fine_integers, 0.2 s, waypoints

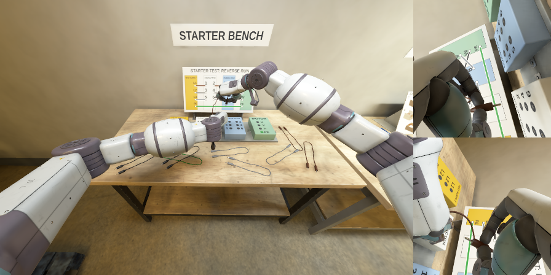R 867 -112 258, 58 -7 -81, 26 96 11, 0, tips 25 45 133, 28 70 135, 9 56 78. L 849 -29 157, 80 44 -40, -51 86 -7, 0, tips 24 -45 132, 27 -71 135, 8 -56 79. Base. Head 0 43. Camera 181 0 621, 73 0 -68, 0 -100 0
86675,-11231,25843,3742,24843,284,0,2468,4540,13267,2796,7003,13519,895,5632,7816,84922,-2881,15714,-5682,19102,2795,0,2402,-4457,13219,2711,-7052,13513,846,-5588,7893,0,0,0,-17,7501

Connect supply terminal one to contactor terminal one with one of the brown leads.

88097,-8928,23735,3269,24103,314,52,2798,5705,12744,2959,5909,12896,897,5635,7809,86730,2820,15715,-5699,19095,2809,0,2608,-5554,12715,2905,-5978,12977,848,-5513,7862,5,17,3,0,7499
